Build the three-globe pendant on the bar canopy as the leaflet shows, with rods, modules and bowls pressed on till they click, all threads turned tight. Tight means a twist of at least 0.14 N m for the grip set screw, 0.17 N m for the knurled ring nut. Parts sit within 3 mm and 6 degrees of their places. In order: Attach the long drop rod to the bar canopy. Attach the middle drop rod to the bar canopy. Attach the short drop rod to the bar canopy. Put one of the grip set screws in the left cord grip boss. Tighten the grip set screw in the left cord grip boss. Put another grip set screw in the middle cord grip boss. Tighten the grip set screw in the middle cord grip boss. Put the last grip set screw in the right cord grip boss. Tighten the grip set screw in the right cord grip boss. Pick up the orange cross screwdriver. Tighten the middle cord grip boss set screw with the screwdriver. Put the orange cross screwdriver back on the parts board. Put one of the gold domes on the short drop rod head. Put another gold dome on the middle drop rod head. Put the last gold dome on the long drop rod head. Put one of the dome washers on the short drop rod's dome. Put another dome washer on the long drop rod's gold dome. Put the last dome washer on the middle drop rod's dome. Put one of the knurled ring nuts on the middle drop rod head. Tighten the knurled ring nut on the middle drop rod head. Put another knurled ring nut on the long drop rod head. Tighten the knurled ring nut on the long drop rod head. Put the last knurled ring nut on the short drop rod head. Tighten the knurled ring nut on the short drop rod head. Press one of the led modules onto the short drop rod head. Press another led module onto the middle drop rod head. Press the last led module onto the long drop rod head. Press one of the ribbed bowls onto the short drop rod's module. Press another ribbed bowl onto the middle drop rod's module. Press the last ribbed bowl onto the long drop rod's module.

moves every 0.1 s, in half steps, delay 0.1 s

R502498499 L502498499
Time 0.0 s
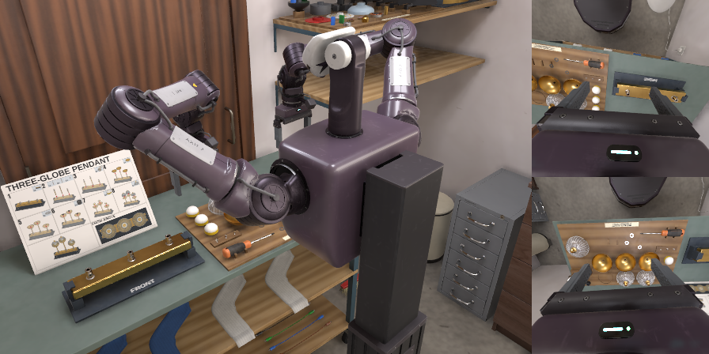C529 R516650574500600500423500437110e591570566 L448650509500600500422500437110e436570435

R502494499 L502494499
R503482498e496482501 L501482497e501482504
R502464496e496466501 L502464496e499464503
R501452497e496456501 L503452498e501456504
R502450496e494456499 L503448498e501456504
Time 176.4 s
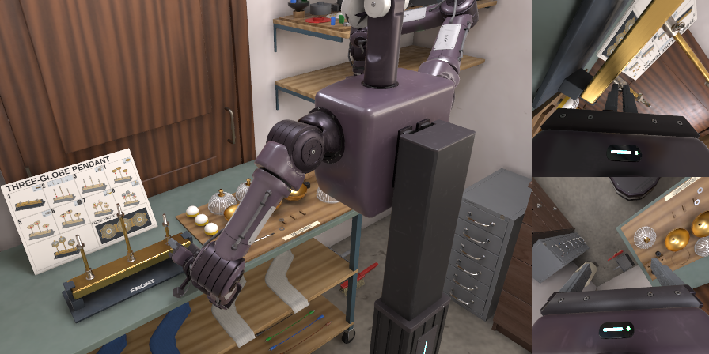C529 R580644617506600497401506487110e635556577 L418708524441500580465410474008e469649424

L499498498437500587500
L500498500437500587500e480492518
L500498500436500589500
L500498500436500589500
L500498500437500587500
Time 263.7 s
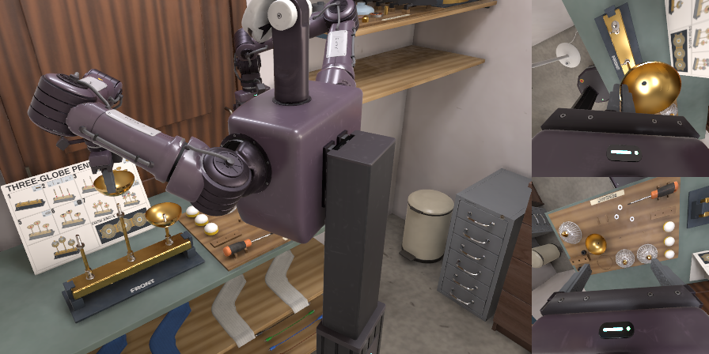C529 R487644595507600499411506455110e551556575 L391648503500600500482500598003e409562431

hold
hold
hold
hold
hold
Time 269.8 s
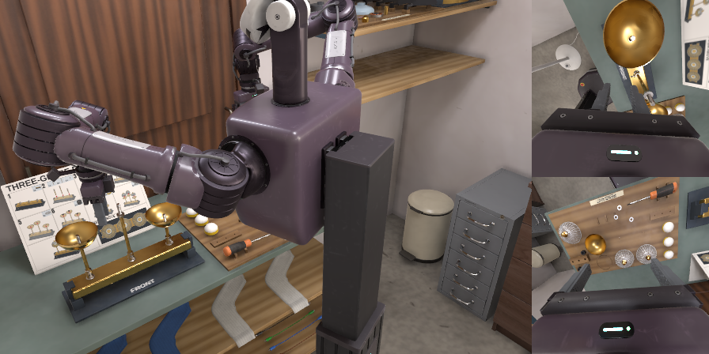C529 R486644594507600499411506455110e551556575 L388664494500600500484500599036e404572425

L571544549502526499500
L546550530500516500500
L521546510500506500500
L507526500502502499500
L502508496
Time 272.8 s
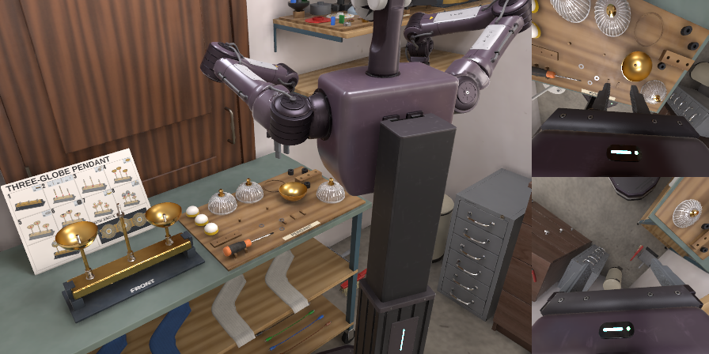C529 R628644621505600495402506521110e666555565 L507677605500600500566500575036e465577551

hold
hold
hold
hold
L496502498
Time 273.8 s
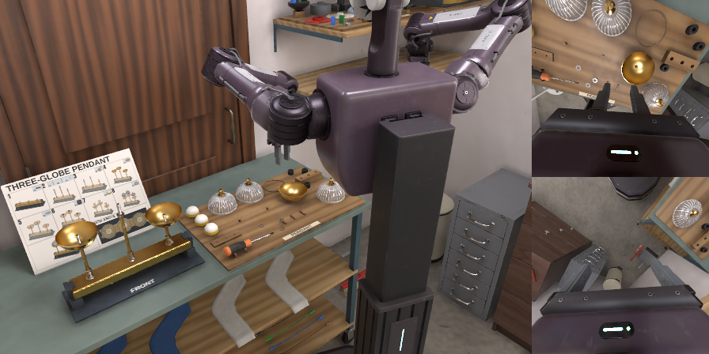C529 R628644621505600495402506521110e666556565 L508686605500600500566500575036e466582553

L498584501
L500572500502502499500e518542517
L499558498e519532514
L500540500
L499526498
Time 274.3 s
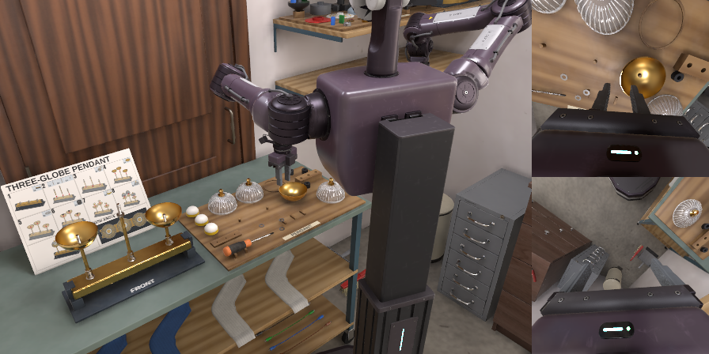C529 R628644621505600495402506521110e666555564 L508707606500600500566500575036e470594558

L501512497
hold
hold
hold
hold
L498514497500500500484
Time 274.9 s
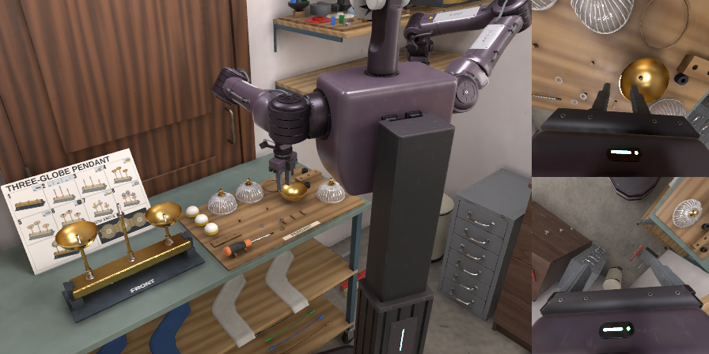C529 R628644621505600494402506521110e666555565 L508711606500600500566500575036e471597559

L499528496
L499534496
L498534497
L499526496
L499518496
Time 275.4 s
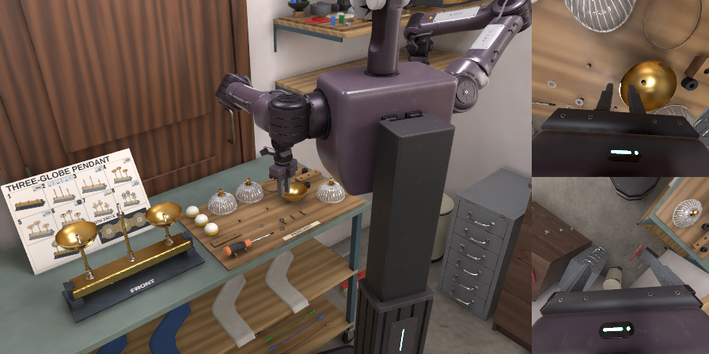C529 R628644621505600494402506521110e666555565 L508719606500600500566500575020e473601560

L499508498
hold
hold
L499498496500500500480
hold
hold
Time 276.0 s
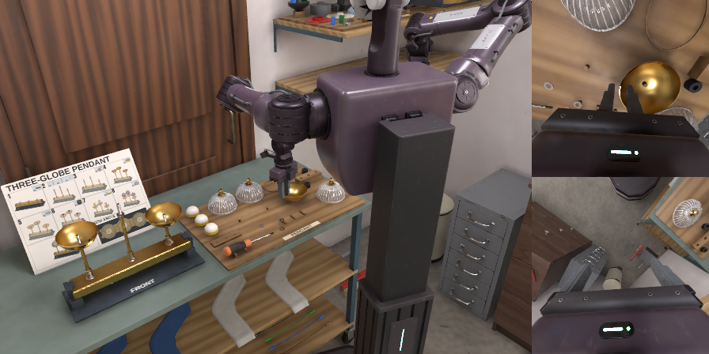C529 R628644621505600494402506521110e666555565 L509721606500600500566500575020e474603560

hold
hold
hold
hold
hold
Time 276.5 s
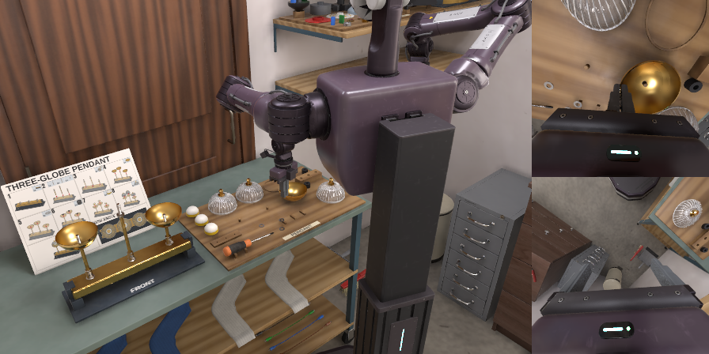C529 R628644621505600494402506521110e666555565 L509721606500600500566500575002e474603560

L499478498
L497454499
L493432500502498499500
L486416500500494500500
L478404503500492500500e479440483
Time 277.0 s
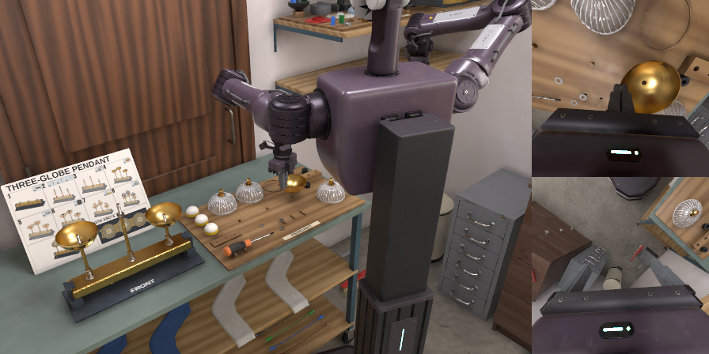C529 R628644621505600494402506521110e666555565 L508709606500600500566500576001e471598558

L472400504500490500500
L466400506500486500500
L462402508500486500500
L459404507500486500500
L461410506499486498500
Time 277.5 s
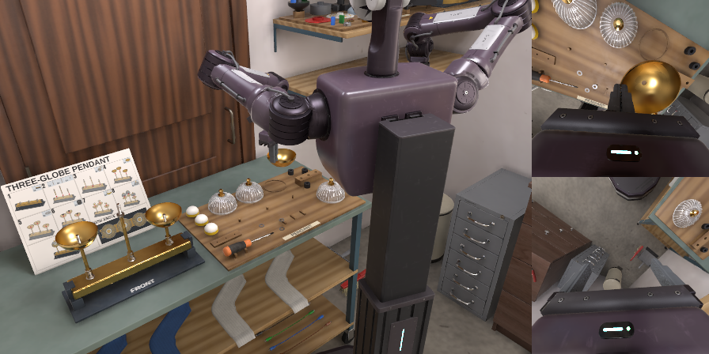C529 R628644621505600494402506521110e666556564 L498680609500600501555499583001e462580549

L468428506499488498500e498466487
L476450504498490501500
L488474500
L497492499
hold
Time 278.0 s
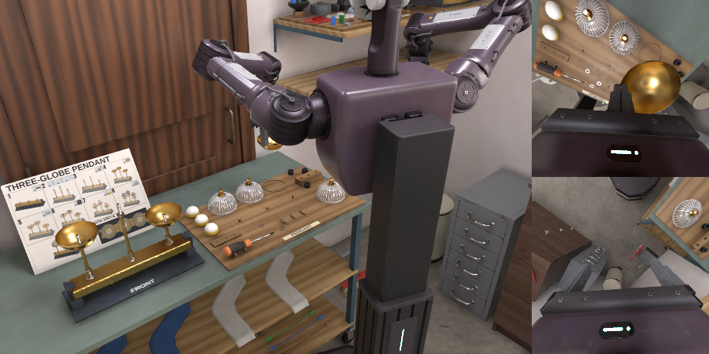C529 R628644621505600494402506521110e666556565 L493668610500600500549500587001e461574546

hold
hold
B498505507
B495513521
L493498493502500499500 B492521535
B489529547
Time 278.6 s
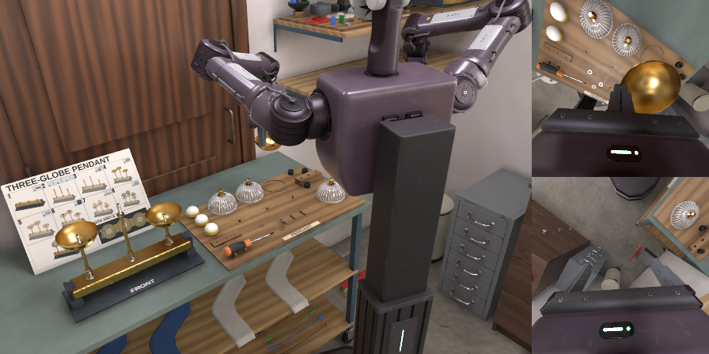C529 R624645622504600494402505518110e662556566 L489668607499600499547501588001e458574542

B485536558
B483540566
B482542570
B481543570
B482541568
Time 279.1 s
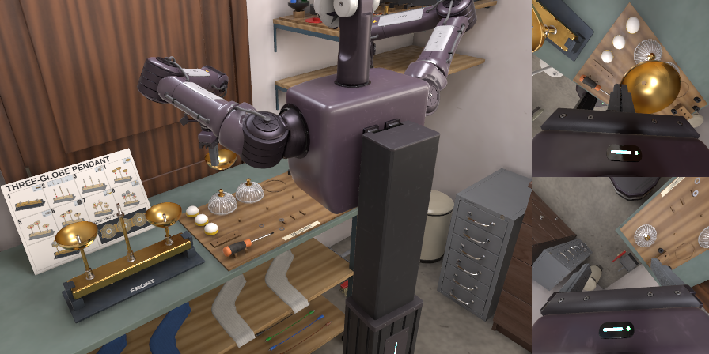C529 R575644615506600496400506495110e627555570 L447668570500600500525500597001e433574500

B484538563
B486533556
B488528546
B492520533
B496512519
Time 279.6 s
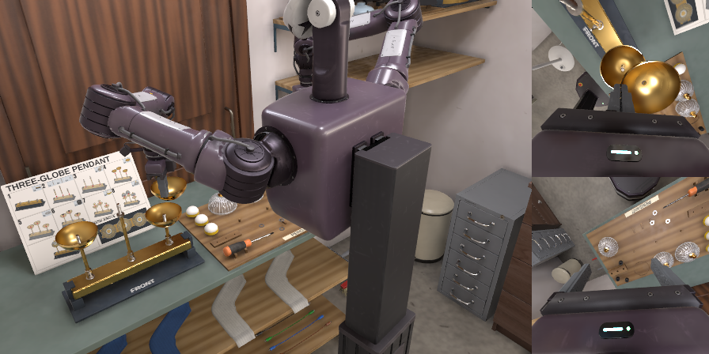C529 R531644598507600498404506473110e592555567 L417668525500600500502500600001e420574454

hold
L507498507
hold
hold
hold
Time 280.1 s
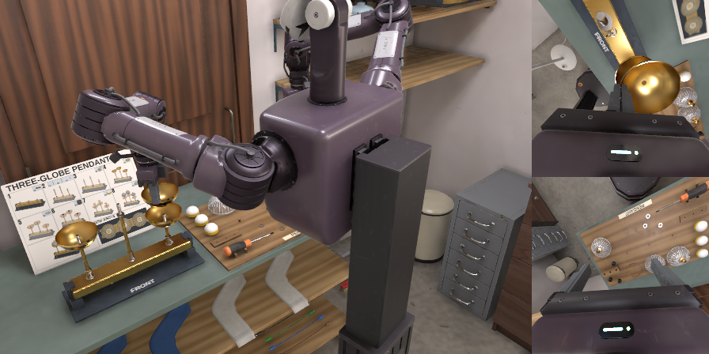C529 R526645596507600497405506470110e587556566 L414668520500600500499500600001e418574448

hold
hold
hold
hold
hold
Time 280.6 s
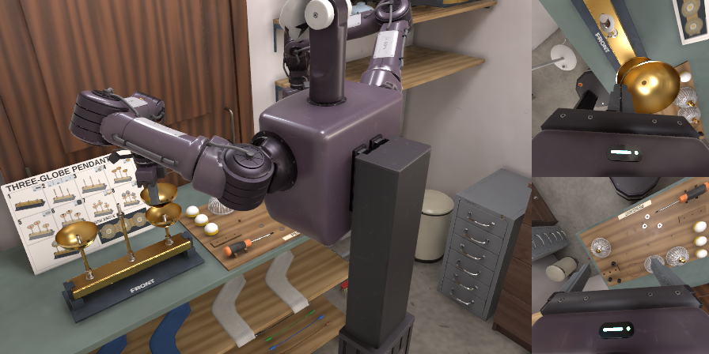C529 R526644595507600498405506470110e587556566 L414668518500600500499500600001e418574448

L488482493500494500500
L471466488500488500500
L456450483500484500500
L447440482500482500500
L450442485500482500500e513468498
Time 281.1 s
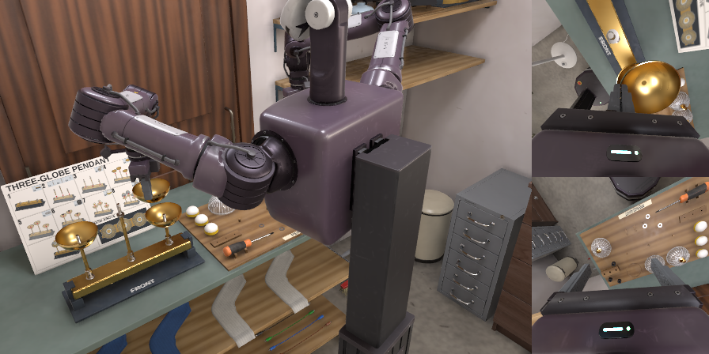C529 R526644596507600498405506470110e587556566 L408661517500600500491500600001e419572446

L458452487500484500500e517466503
L470464491501488502500
L483478492500492500500
L494490494500496500500
L498496497
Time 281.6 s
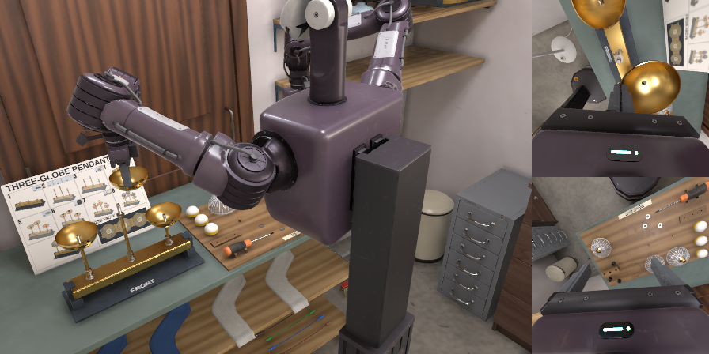C529 R526644596507600498405506470110e587556566 L397650514500600500478500598001e421565444

hold
hold
hold
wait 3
L495502474
L487504451
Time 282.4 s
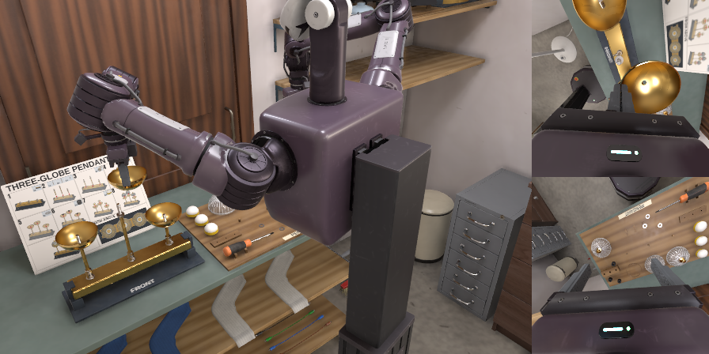C529 R526644596507600498405506470110e587556566 L397649514500600500478500597001e421565444

L483506437503500501500
L483506437504500499500
L485508448
L490508463
L496512483
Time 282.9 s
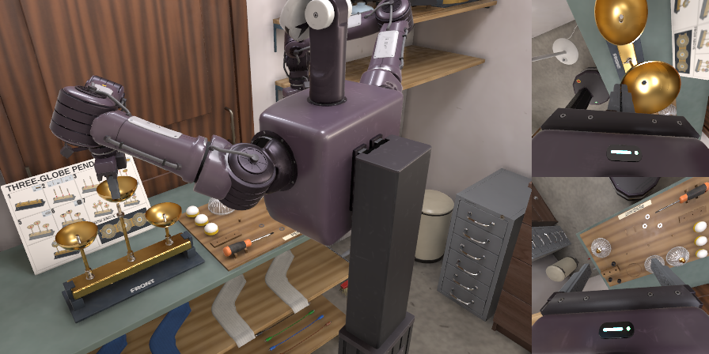C529 R526644595507600498405506470110e587556566 L393652499500600502478498597001e418567428

L501516494
L503518498
L502516499
L502510496
L502502496
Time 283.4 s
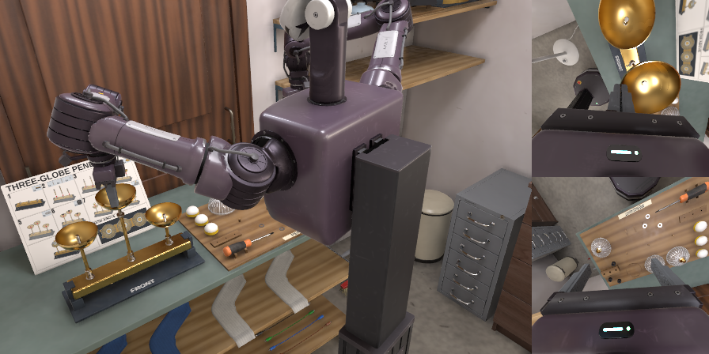C529 R526644596507600498405506470110e587556566 L392657498500600502478499597001e417569428

hold
hold
hold
hold
L501514497
L501526497
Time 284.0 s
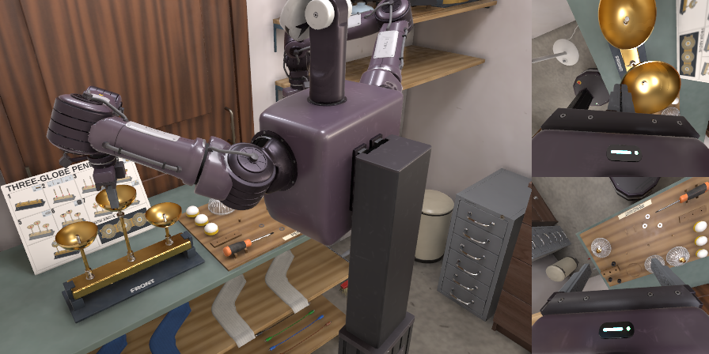C529 R526644595507600498405506470110e587556566 L392657498500600502478498597001e417569428

L501526497e498508511
L502520499e499504510
L502510499
hold
hold
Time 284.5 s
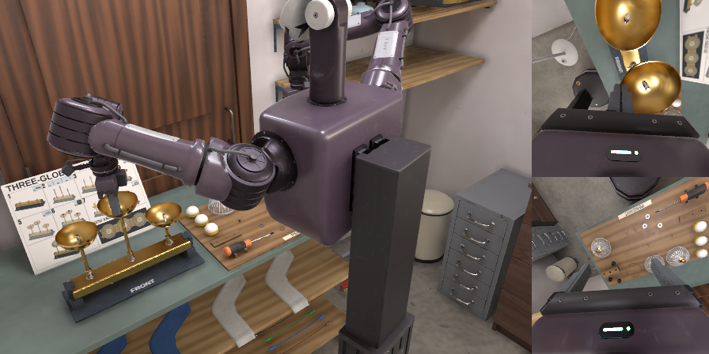C529 R526644595507600498405506470110e587556566 L392662498500600502478498597001e417571429

hold
L502500499500500500519
hold
hold
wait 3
L502498496
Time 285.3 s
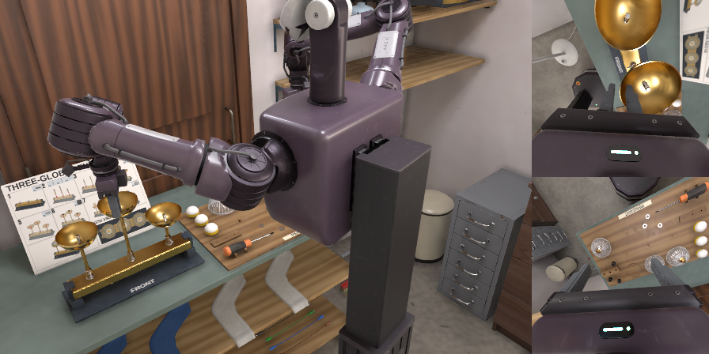C529 R526644595507600498405506470110e587556566 L392663498500600502478498597020e416571429

hold
hold
hold
hold
L501478497
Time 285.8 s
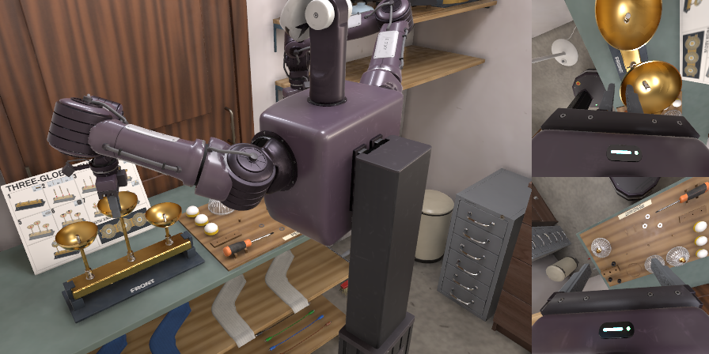C529 R526644595507600498405506470110e587556566 L393663498500600502478498597020e416571429

L506456501500500500516
L522448519500506500500
L541454538500514500500
L559482554500520500500
L570512567498524501500e510494567
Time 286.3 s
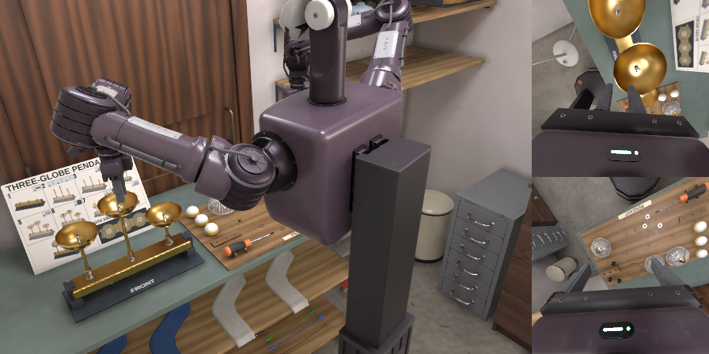C529 R526644595507600498405506470110e587556566 L398652504500600502485498599034e418567431

L570536567498524501500e510504574
L565552563500524500500e509518573
L554568550500520500500e508530567
L541576538500514500500
L524568518502508499500
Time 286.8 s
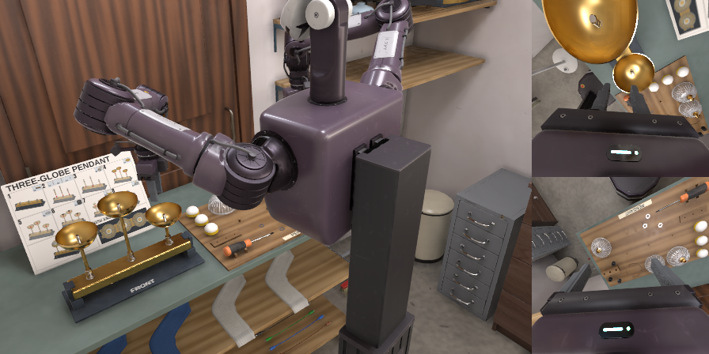C529 R526644596507600498405506470110e587556566 L416666522500600500506500600036e421570449

L509552503
L501528497
hold
L501498497
hold
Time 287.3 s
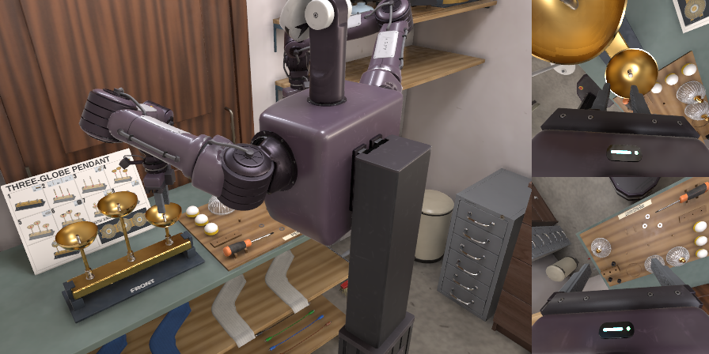C529 R526644595507600498405506470110e587556566 L417676524500600501508499600036e420576454

B500500499
L501498497 B498496491
B494488476
B489480459
B486475446
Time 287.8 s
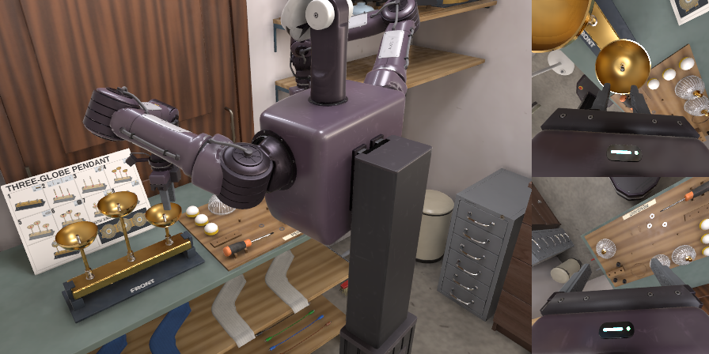C529 R535644596508600498404507474110e593556565 L423676530501600501513499599036e423576459

B484471437
B483470435
B483471438
L493500493500500500500 B485475445
L490502492 B489480456
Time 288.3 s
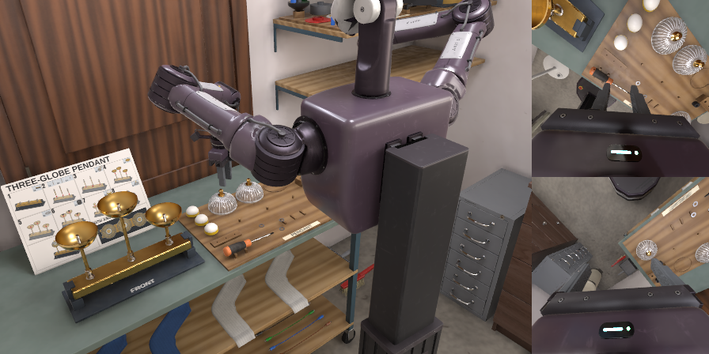C529 R589644598506600496400505498110e634556553 L464676560500600500536500593036e444576489

B493487472
B497495489
hold
hold
hold
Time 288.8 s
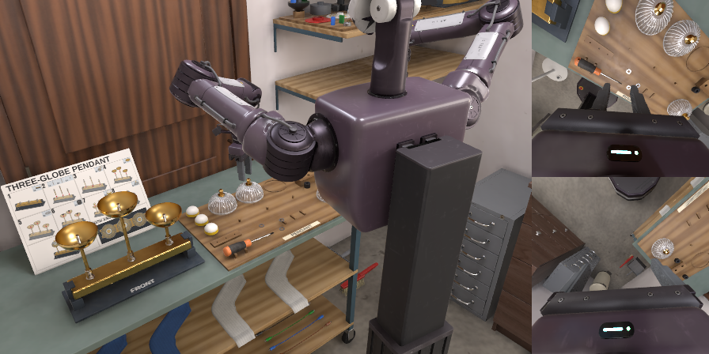C529 R602644595506600495400506505110e649555546 L475676566500600500543500590036e454576500

hold
hold
hold
hold
hold
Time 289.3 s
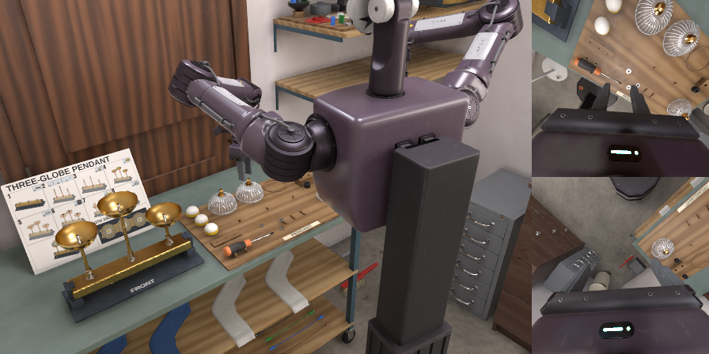C529 R603644595505600495400506505110e650556546 L476676566500600501543500590036e454576500

hold
L504520499500502500500
L513542501
L518564505500504500500
L521578510500506500500
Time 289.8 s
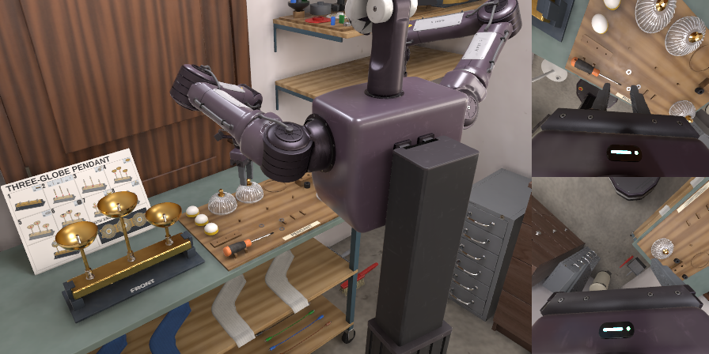C529 R602644595506600495400506505110e649556546 L477682567500600500544500590036e455579502

L523586509500508500500
L523588509503508501500
L522588507503506501500e522570526
L520584506500506500500
L519574507500506500500
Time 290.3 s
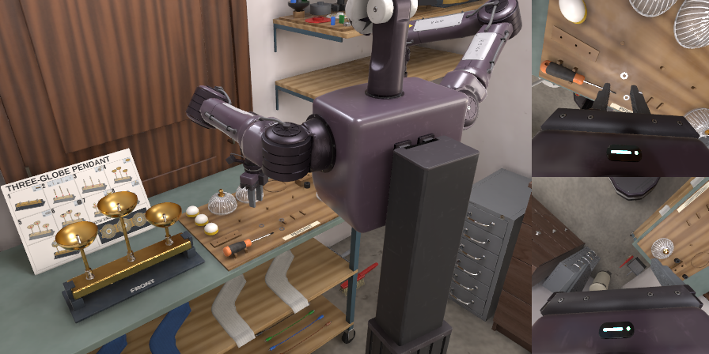C529 R602644595506600495400506505110e649556546 L484707570500600500550500587036e460594511

L516560506
L511542502502502499500
L506526501502502499500
L502512499
hold
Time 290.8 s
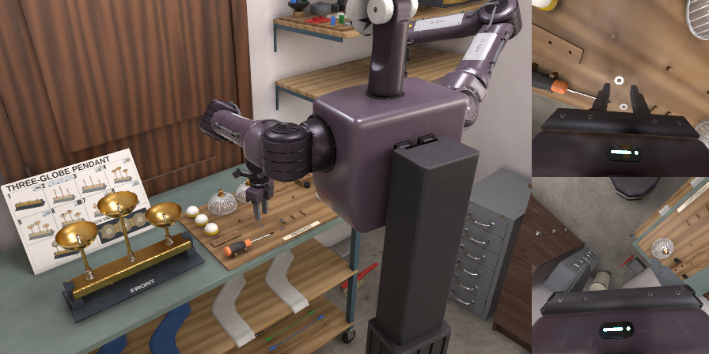C529 R603644595506600495400506505110e649556546 L487720572500600500553500585036e467605515

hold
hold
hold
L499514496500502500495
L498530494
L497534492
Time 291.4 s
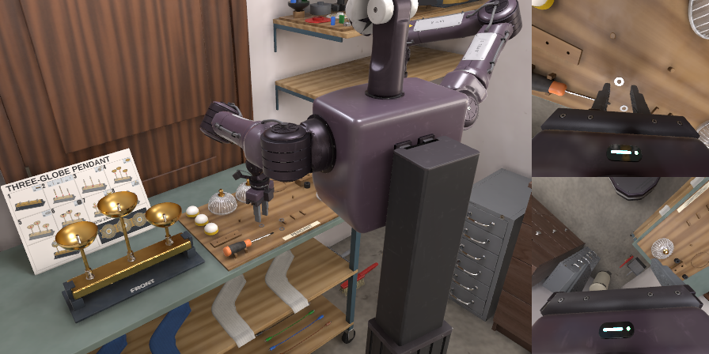C529 R603644595506600495400506505110e649556546 L487724572500600500553500585036e468608515

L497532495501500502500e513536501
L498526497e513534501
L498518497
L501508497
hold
